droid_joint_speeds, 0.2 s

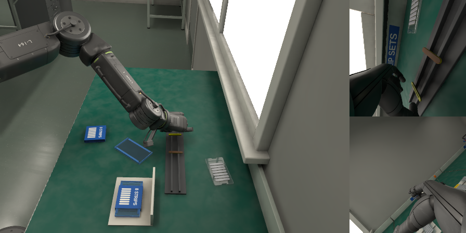R joints 45 43 -32 121 82 -37 74, 486 -30 322, -15 98 -10, 98 16 8, 81, tips 13 -10 103, 18 89 104, 3 90 105, -11 90 102, -24 88 86. L joints 63 110 -100 95 36 -60 62, 185 746 27, -52 34 -79, -54 -84 0, 31, tips 13 -9 91, 13 -69 91, 5 -36 62, -8 -34 55, -18 -33 50. Torso joints 650. Base. Camera 740 303 630, -63 49 -61, 58 81 5

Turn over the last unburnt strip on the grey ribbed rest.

[0.00, 0.00, 0.00, 0.00, 0.00, 0.00, 0.00, 0.00, 0.000, 0.000, 0.000, 0.000, 0.000, 0.000, 0.000, 0.000, 0.000, 0.000, 0.000, 0.000, 0.000, 0.000, 0.000, -0.03, -0.06, -0.01, -0.02, -0.04, -0.09, 0.00, 0.62, 0.000, 0.000, 0.000, 0.000, 0.000, 0.000, 0.000, 0.000, 0.000, 0.000, 0.000, 0.000, 0.000, 0.000, 0.000, 0.000, 0.000, 0.000, 0.00]
